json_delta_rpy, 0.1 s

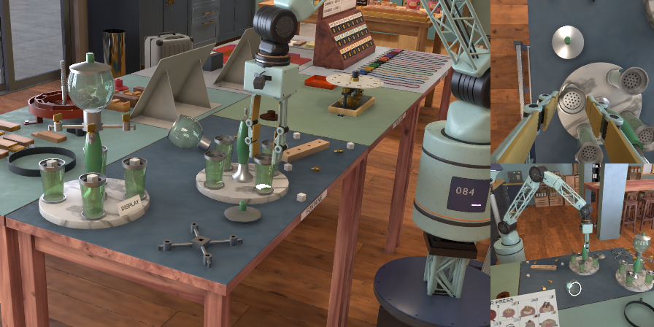R 537 -651 135, 0 -1 -100, -47 -88 1, 59. Camera 2210 -547 738, -93 -9 -36, -11 99 5

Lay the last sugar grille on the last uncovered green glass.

{"arm": {"position": {"x": -0.2, "y": -0.1, "z": -1.8}, "grip": 0.32}}
